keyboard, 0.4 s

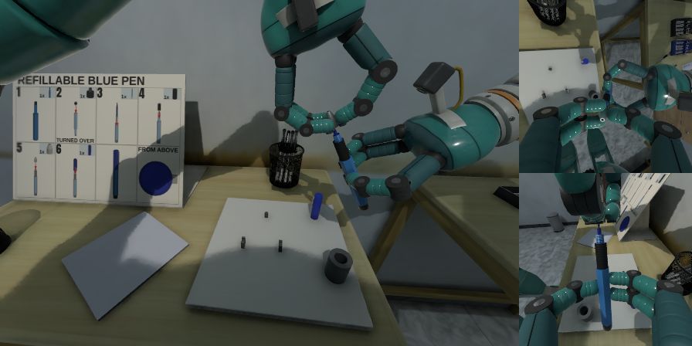R 114 138 217, -85 52 10, 12 -1 99, 9, tips 0 -15 130, 12 11 129, -12 11 130. L 89 69 217, 40 92 -3, 88 -39 -27, 1, tips 0 10 129, 12 -7 130, -12 -8 131. Base. Head 6 32. Camera 296, 0 52 85, 100 0 0

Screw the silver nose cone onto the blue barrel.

R> x9 L> d2 f4 w1 x1
